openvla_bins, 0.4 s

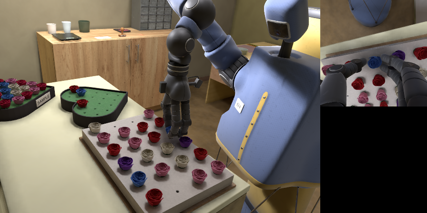R 37 65 794, -7 90 43, 34 42 -84, 36, tips 0 -30 177, 15 28 178, -15 28 178. Base. Camera 1256, 8 -89 -44

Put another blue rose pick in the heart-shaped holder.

128 128 128 128 128 128 25 128 132 128 128 124 128 128 124 128 128 128 128
